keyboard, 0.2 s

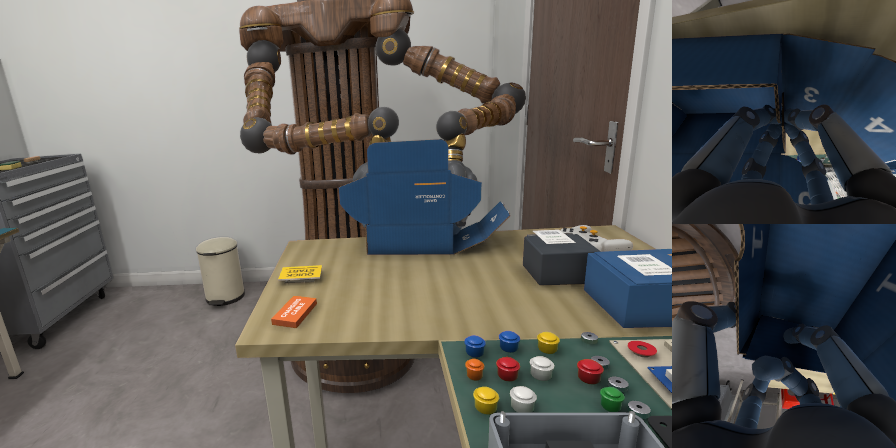R 74 380 1169, -16 99 2, -65 -9 -76, 27, tips 0 -73 181, 16 -3 178, 0 -26 113, -14 5 177. L 280 385 1089, -10 91 -41, 83 31 47, 2, tips 0 10 177, 10 -2 177, 0 -11 177, -10 1 177. Base. Camera 440, -2 31 95, 100 8 0

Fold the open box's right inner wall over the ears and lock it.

R> a1 f1 w3 k1 e7 x14 thumb 0 7 -2 index 1 3 1 ring -1 -1 1 L> x2
